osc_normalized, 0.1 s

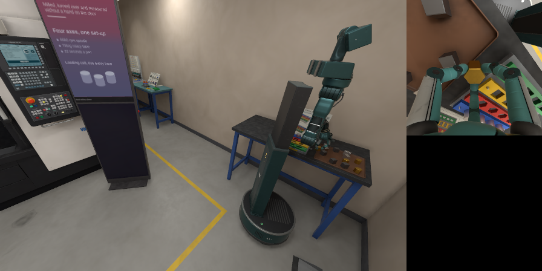R 281 179 77, 0 -1 -100, -95 32 -1, 30, tips 0 -23 151, 21 12 152, -20 12 152. Base. Camera -509 -1096 775, -17 85 -50, 97 22 4

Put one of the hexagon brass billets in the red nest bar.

[-0.048, 0.121, 0.010, 0.004, -0.001, 0.059, 0.80, 0.000, 0.000, 0.000, 0.000, 0.000, 0.000, 0.000, 0.000, 0.000, 0.000, 0.000, 0.000]
